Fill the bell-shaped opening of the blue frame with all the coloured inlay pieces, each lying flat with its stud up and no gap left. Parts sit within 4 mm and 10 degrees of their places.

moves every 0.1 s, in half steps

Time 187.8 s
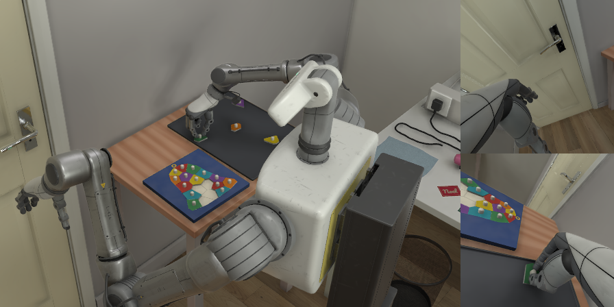C539 R485824686500600500407500464002t516537634i517562636m507547579r489543570e579743657 L396774536500600500585500448104t509510633i525388635m506387635r489387631e452793485

R501478496m500500498r500500498
R499462490500504500500
R502448475500510500500
R503448452501524498500
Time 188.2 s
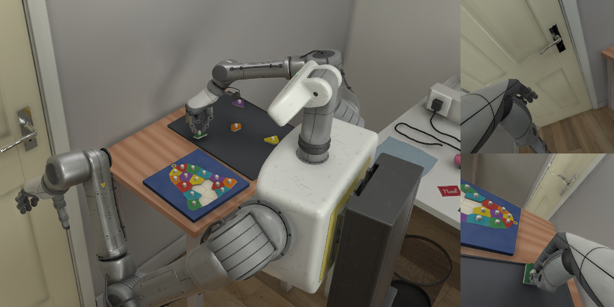C539 R485818684500600500406500467001t516538634i517563636m507547577r489543568e582738658 L396774536500600500585500448104t509510633i525388635m506387635r489387631e452793485

R507462425501538498500
R506476403500548500500
R505488395499550502500e551520488
R501496393498552503500e548574479
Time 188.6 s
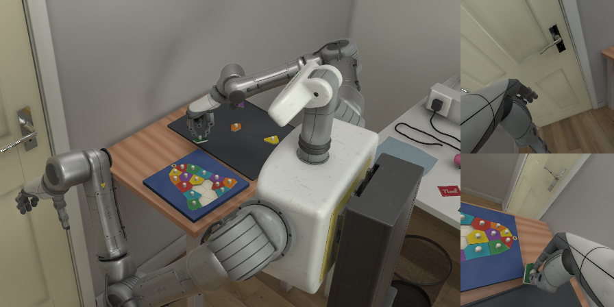C539 R486812667501600501400501496001t516538634i517563636m507547577r489543568e593732657 L396774536500600500585500448104t509510633i525388635m506387635r489387631e452793485

R504502390499558502500e534600474
R504500382500564500500e512608472
R503498377502568501500e485618468
R501498379502570501500e459624463
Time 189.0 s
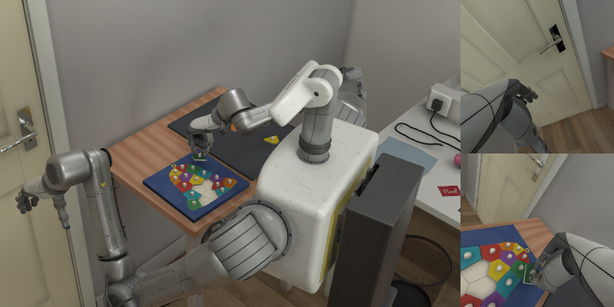C539 R487812643500600500408500539001t516538634i517563636m507547577r489543568e597753651 L396774536500600500585500448104t509510633i525388635m506387635r489387631e452793485

R505504388500568500500e438622459
R504512400500562500500e424616452
R503522423501548498500e430596454
R503532445499534497500e448572458
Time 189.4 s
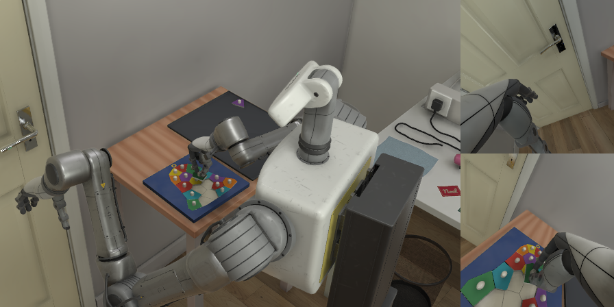C539 R487814623498600500432499573001t516538634i517563636m507547577r489543568e585776642 L396774536500600500585500448104t509510633i525388635m506387635r489387631e452793485

R502536468501518496500t500503500i501496499m500500499
R502532487
R501520498
hold
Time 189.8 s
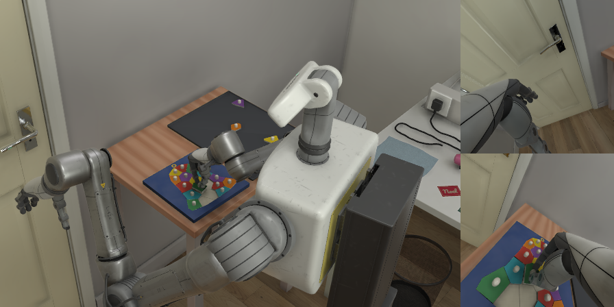C539 R487820619500600500438500578001t516537635i518562636m507547576r489543568e582782638 L396774536500600500585500448104t509510633i525388635m506387635r489387631e452793485

hold
hold
R503502499500504500500
R503504499500508500500
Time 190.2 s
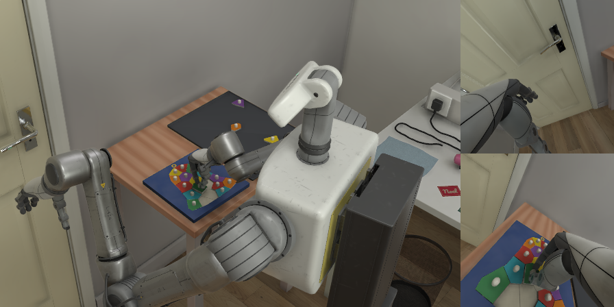C539 R488821619500600500439500580001t516537635i518562636m507547576r489543568e582782638 L396774536500600500585500448104t509510633i525388635m506387635r489387631e452793485

R503506499
R501508498
R499506497
R498504499500502500500
